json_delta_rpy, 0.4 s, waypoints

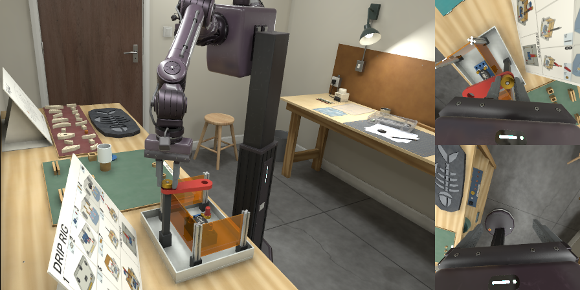R 504 -182 393, 0 0 -100, 0 -100 0, 110. L -226 730 209, 1 1 -100, 86 50 1, 28. Base. Camera -759 1318 655, 51 -77 -39, -81 -58 8

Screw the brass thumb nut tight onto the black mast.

{"right": {"position": {"x": -0.4, "y": -0.2, "z": -0.3}}, "left": {"position": {"x": -0.8, "y": -0.1, "z": -0.6}, "rotation": {"roll": -0.4, "pitch": 0.6, "yaw": -49.7}, "grip": 0.00}, "base": {"forward": 0.0, "left": -0.1, "turn_left": 0.0}}
